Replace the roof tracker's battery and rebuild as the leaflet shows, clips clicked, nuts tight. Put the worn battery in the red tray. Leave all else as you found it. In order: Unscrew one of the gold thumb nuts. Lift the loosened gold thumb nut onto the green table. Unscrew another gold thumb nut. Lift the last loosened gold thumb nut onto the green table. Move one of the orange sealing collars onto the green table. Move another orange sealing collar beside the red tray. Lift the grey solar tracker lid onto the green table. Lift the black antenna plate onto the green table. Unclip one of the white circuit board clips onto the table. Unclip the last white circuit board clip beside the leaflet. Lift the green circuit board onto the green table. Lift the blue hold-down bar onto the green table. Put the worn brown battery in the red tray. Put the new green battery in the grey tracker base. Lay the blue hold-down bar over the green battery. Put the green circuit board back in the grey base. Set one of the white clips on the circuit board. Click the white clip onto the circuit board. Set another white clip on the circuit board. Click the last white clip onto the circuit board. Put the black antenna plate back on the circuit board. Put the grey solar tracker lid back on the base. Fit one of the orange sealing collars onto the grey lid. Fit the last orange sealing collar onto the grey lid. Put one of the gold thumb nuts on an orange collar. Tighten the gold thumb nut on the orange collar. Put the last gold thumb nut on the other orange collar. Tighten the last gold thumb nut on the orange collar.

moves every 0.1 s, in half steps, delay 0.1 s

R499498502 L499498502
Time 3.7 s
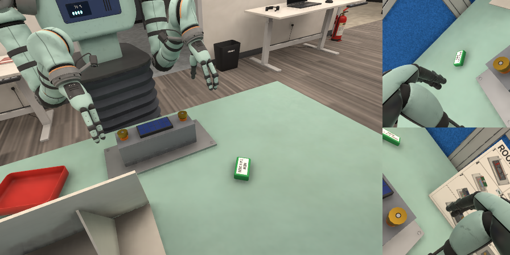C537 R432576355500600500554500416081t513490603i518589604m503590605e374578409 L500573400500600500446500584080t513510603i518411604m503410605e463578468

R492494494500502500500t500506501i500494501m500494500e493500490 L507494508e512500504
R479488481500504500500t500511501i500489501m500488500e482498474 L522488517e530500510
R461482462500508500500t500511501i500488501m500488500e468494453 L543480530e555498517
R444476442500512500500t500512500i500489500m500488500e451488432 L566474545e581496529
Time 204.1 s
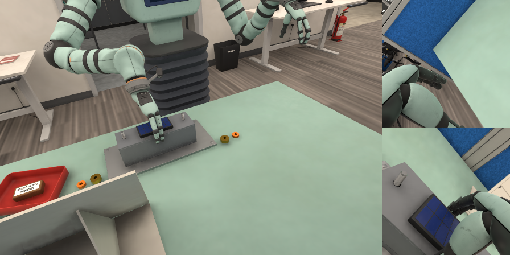C537 R464594372499600499540499408081t512490603i517588604m503589605e387550425 L582562448500600500460500592080t513510603i518411604m503410605e554572512

hold
hold
R499494502
R499480502
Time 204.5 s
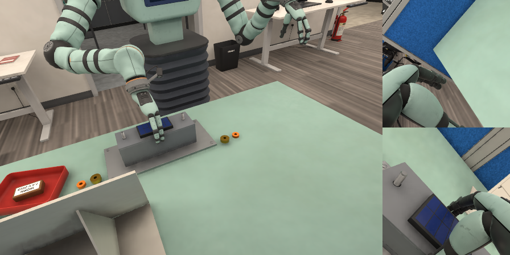C537 R464594372499600499540499408081t512489603i517588604m503589605e387550425 L582562448500600500460500592080t513510603i518411604m503410605e554572512

R501466503
R501464503
R499468502
R499480502
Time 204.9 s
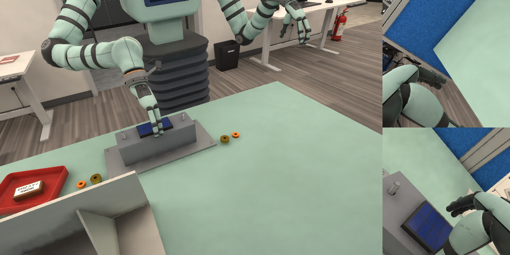C537 R464588372499600499540499408081t512490603i517588604m503589605e386549423 L582562448500600500460500592080t513510603i518411604m503410605e554572512

hold
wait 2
Rm500499500
Ri499501500m500487500
Ri497501500m500461487
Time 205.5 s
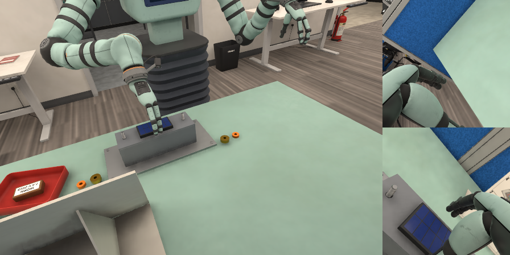C537 R464587372499600499540499408081t512490603i517588604m503588605e386548423 L582562448500600500460500592080t513510603i518411604m503410605e554572512

Ri496500500m501454471
Rm502466461
Rm502485470
hold
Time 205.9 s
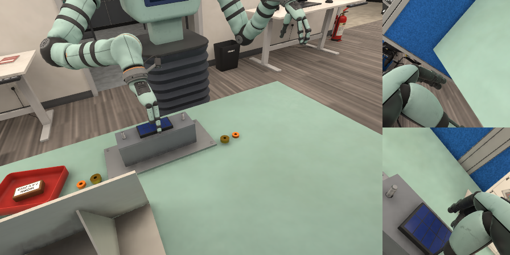C537 R464587372499600499540499408062t512490603i513589604m505539572e386548423 L582562448500600500460500592080t513510603i518411604m503410605e554572512

hold
hold
R488490493t500508500i499495501
R470482484t500512497i499490499
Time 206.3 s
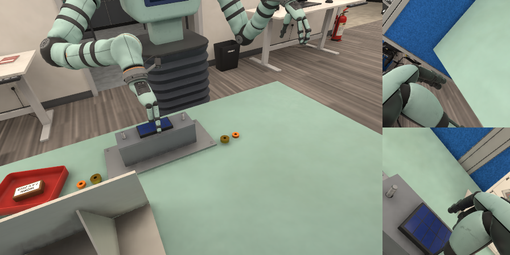C537 R464587371499600499540499408060t512490603i513589604m506537563e386548423 L582562448500600500460500592080t513510603i518411604m503410605e554572512

R446484469t500515490i500489495
R425488454t500513487i500488488
R414492445501500498500t500511490i500490488
R408496442t501510495i500490492
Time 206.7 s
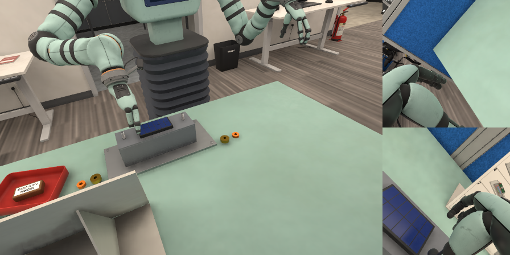C537 R451584363499600499540500408034t512508594i513572597m506537563e379543423 L582562448500600500460500592080t513510603i518411604m503410605e554572512

R408496442t501502498i501494497
R410496443
R412506444t500503499i500497500
R414520448m500500499
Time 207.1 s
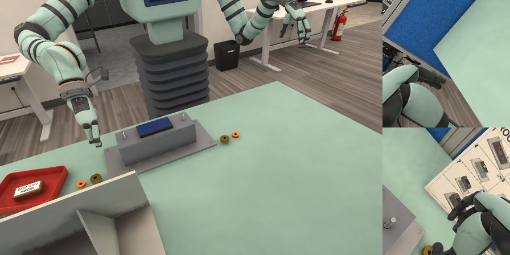C537 R430584349500600500540500409026t513513591i513564591m506537563e371537425 L582562448500600500460500592080t513510603i518411604m503410605e554572512

R429542455t500501500m499500500
R444564466i500499500
R466570480t500501500i500496499m500500499
R486562493t500499500i500499500m501500500
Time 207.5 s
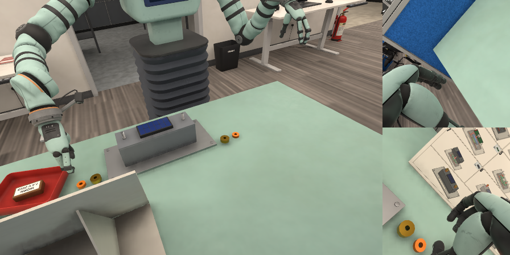C537 R416596340500600500540500408022t513515590i514562591m505537562e372537425 L582562448500600500460500592080t513510603i518411604m503410605e554572512

R496544500t500502500i500498500m500500499
R501526503i500502500m500500501
R503510504500500500500
hold
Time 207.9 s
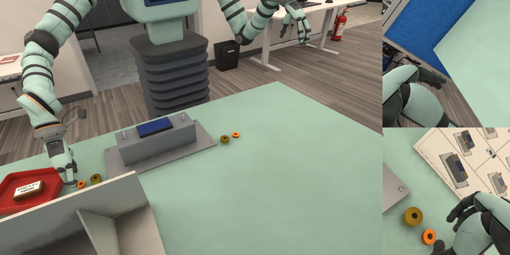C537 R415605339500600500540500408020t513517590i514561591m505537562e376542425 L582562448500600500460500592080t513510603i518411604m503410605e554572512

hold
R500510504
R500524504
R501534503
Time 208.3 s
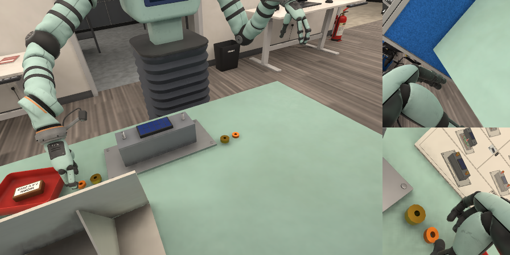C537 R414607339500600500540500408020t513517590i514562591m505537563e376543425 L582562448500600500460500592080t513510603i518411604m503410605e554572512

R501536503
R501522503
R501504503
hold
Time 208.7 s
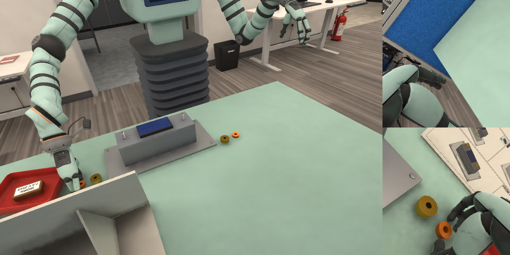C537 R415613339500600500540500408020t513517590i514562591m505537563e380546425 L582562448500600500460500592080t513510603i518411604m503410605e554572512

Rt501499500i500500501
Rt501503500i500498501
Rt501508500i500492501
Rt501509500
Rt500501499i500498499m500500499
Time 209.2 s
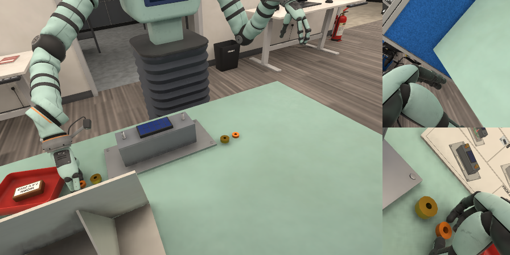C537 R415613339500600500540500408013t514521590i514558591m505537563e380546425 L582562448500600500460500592080t513510603i518411604m503410605e554572512

Rt500502499i500497499m500500497
Rt500503498i501496498
R499496502t501504499m500500497
R501486503t501505499i501495499m500500497
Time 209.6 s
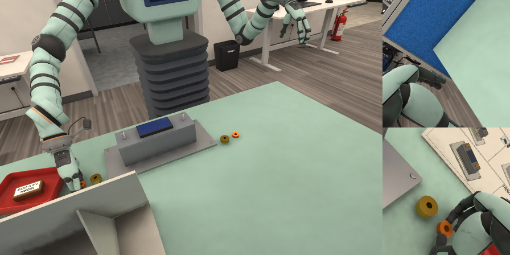C537 R415613339500600500540500408009t514524589i515555590m505537560e380546425 L582562448500600500460500592080t513510603i518411604m503410605e554572512

R501470503
R502446505t500505499m500500497
R507424508t500506498i501495498
R518412517m500500497
